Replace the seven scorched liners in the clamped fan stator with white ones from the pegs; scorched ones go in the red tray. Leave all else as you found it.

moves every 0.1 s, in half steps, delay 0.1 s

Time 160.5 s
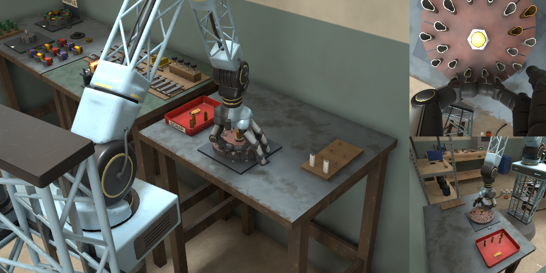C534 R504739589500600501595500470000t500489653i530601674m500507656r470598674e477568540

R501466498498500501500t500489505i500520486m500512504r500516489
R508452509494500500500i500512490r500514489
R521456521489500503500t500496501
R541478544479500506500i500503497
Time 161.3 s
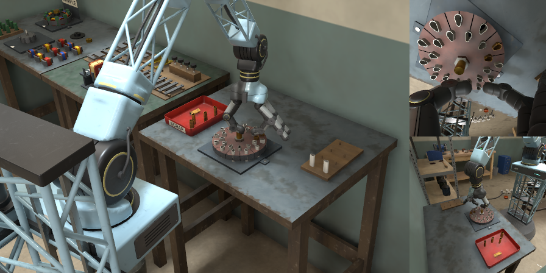C534 R517730602493597478595500470018t500478658i530620661m500519660r470624657e479576547

R533522535482500503500i500503497
R515530519491500502500
R507536506t500501500i500503497
R504532501i500506494
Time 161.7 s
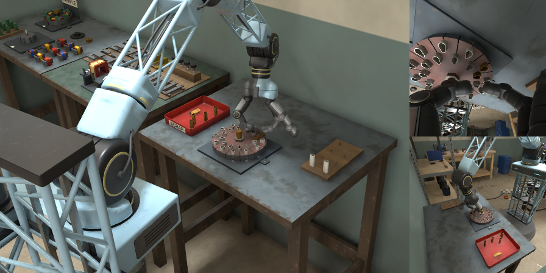C534 R523735608490594467595500470018t500477658i530618663m500519660r470624657e485592557

R500522500
R500510500
hold
hold
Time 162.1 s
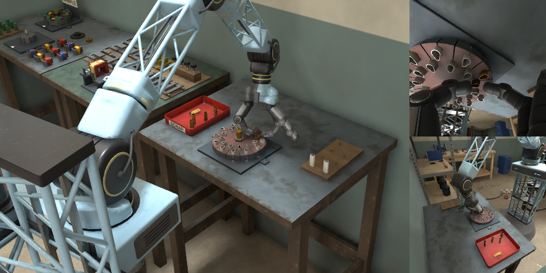C534 R524739608490594467595500470017t500478658i530619662m500519660r470624657e486595558

hold
R500502500m500497501
R498504499500498500500m500495501
Rm500495500
Rm500494500
Rm500494500
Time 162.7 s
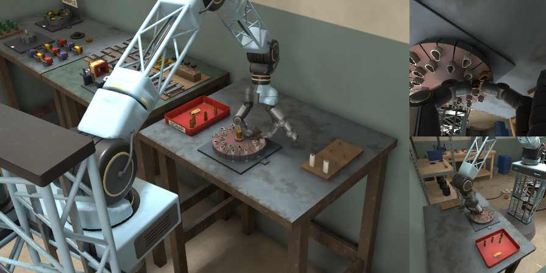C534 R523739608490594467596500471014t500478658i530619662m500515661r470624657e485595558

Rm500495500
Rt500503499m500496498
Rt500504498i500504497m500494496r500497503
Rt500506497i500503498m500492495r500495504
Ri500501499m500491495r500494505
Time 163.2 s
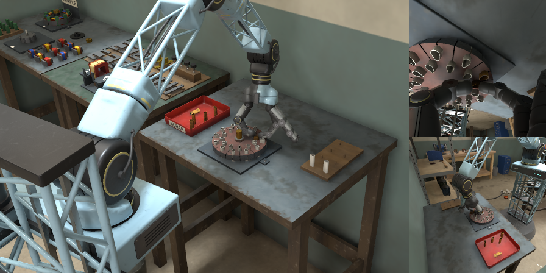C534 R524739608490594467596500471010t500479658i530619662m500512661r470624657e486595558

Rt500506497r500494504
Rt500507497i500499501m500490494r500496503
Rm500489494r500497503
Rt500508497i500501499m500488493r500498502
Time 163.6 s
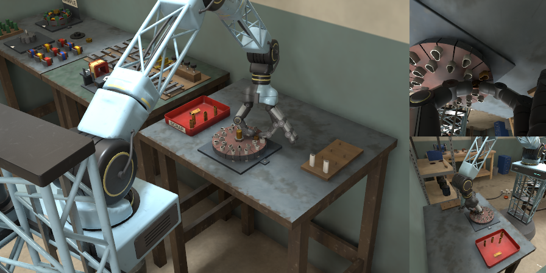C534 R524739608490594467596500471010t500479658i530618663m500512661r470616663e486595558

hold
Rt500508496m500486492r500497502
Rt500509495i500498501m500485491
Ri500497502r500498501
Rt500510495i500496503m500484490r500498501
Ri500495504m500483490
hold
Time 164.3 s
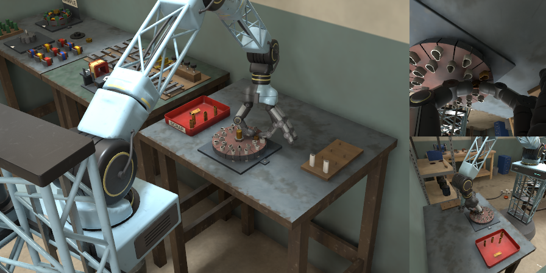C534 R523739608490594467596500471009t500480658i530616664m500512661r470612667e485595558

Rt500511494m500482488r500499501
hold
Rt500512493m500480487r500498502
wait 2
Rt500513493m500478486
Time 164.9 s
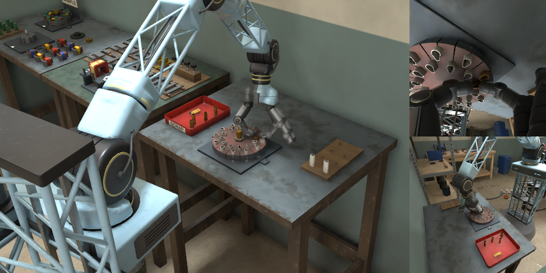C534 R523739608490594467596500471009t500480658i530610668m500512661r470610669e485595558

hold
Rt500514492i500499500m500477485
hold
Rt500515491i500498501m500476483r500499500
Ri500496503m500475483
Rt500516491i500495503m500475482r500498501
Rm500474482r500496502
hold
Rt500517490i500498501m500473481r500497502
Rm500472480r500498501
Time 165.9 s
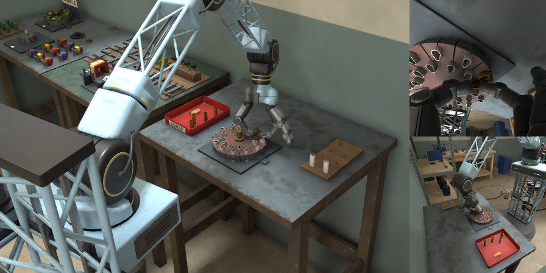C534 R523739608490594467596500471009t500480658i530604671m500512661r470605671e485595558

Rt500518489i500498501m500471479r500498501
hold
Rt500519489i500498501m500470478r500498501
hold
Rt500520488i500498501m500469477r500498501
R501498498t500520487i500498501m500469475
hold
R501494498t500521486i500498501m500467474r500498501
R501492498
R500490500i500498501m500466473r500498501
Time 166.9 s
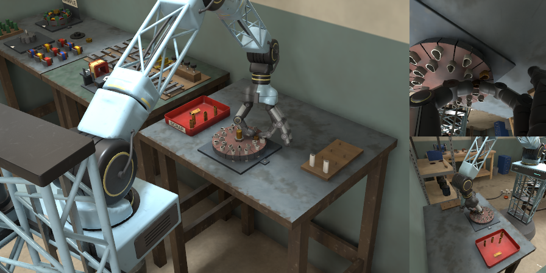C534 R523739608490594467596500471009t500480659i530601673m500512662r470601673e485595558

R500490500t500522485i500498501m500466472r500498501
R500488500
R500486500t500523483i500498501m500466470r500498501
R502486501
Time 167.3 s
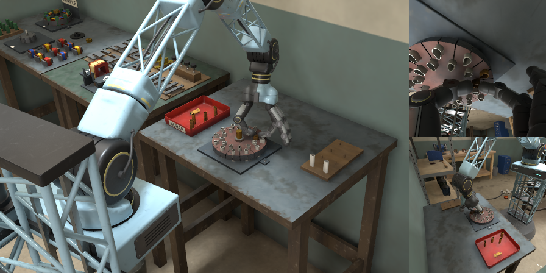C534 R523738608490594467596500471009t500480659i530599674m500512662r470599674e485595558

R502486501t500524483i500498501m500465469r500498501
hold
Rt500524482i500497501m500464468r500497501
hold
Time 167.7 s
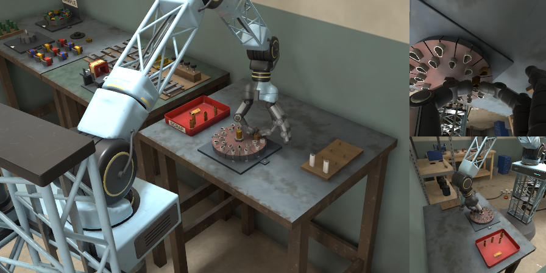C534 R524737608490594467596500471009t500480659i530597675m500512662r470597675e485594557

hold
R500496500t500513492i500501500m500479486r500501500
R500498500t500501500m500499500
R500500500t500499500m500501500
R500500500500502500500t500499500
R501498498502510499500t500499500m500502500
R501496496507522498500t500498500m500502500
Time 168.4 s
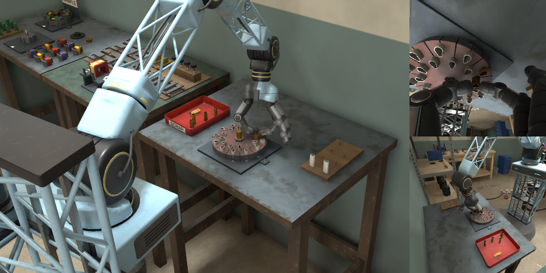C534 R524737608490594467595500469010t500479659i530596676m500512662r470596676e485594558

R500496494514542494500t500496499i500513493m500507499r500513493
R500498494520562489500t500498499i500517490m500505499r500519489
R497498495521576485500t500501499i500516490m500504499r500519488
R497498495520582481500t500503499i500515489m500501499r500515489
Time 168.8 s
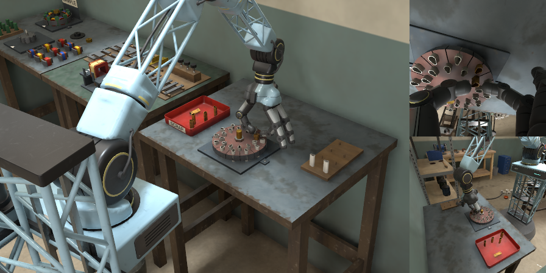C534 R524736607487598482578499437018t500476659i530609669m500518661r470610668e485588554

R497500495517578478500i500512492m500500499r500511492
R497498495513570479500t500502500i500509494r500508494
R497500497509550484500i500505496
R499500498505530489500t500501500i500502498
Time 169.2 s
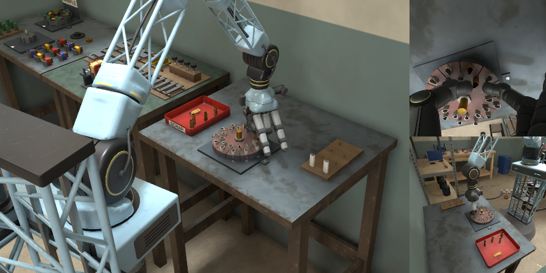C534 R523736607497600499533500406015t500479658i530623658m500518660r470624658e476579551

R501500498502514494500i500502498
Ri500504496
hold
hold
R499502502t500503500i500503497m500496500
